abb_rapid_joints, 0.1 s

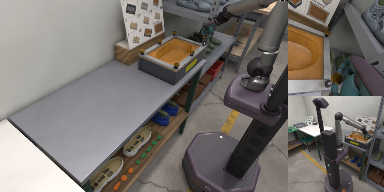R joints -4 5 -40 115 17 25 -19, 442 -226 987, 0 0 -100, 88 -48 0, 13, tips 17 27 106, 17 65 108, 7 45 64, -10 42 57, -22 42 52. Torso joints 601. Base. Camera 57 1066 1509, 42 -64 -64, -81 -59 7
MoveAbsJ [-3.6,5.4,-39.7,114.9,17.3,25.1,-19.3], vmax, fine, tool0;
g_MoveTo 13.1;
Set_thumb [16.8,26.8,106.1];
Set_index [17.5,65.0,107.8];
Set_middle [6.5,44.7,64.3];
Set_ring [-9.7,42.3,57.4];
Set_little [-21.8,41.5,52.0];
Set_torso [600.5];
Set_base [0.0,0.0,0.0];

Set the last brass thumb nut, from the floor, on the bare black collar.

MoveAbsJ [-2.0,6.6,-39.7,114.2,19.2,24.8,-21.1], vmax, fine, tool0;
g_MoveTo 0.0;
Set_thumb [17.0,29.0,105.3];
Set_index [18.3,59.5,105.5];
Set_middle [6.5,44.8,64.3];
Set_ring [-9.8,41.6,57.3];
Set_little [-21.3,40.6,52.5];
Set_base [-0.1,0.0,0.0];
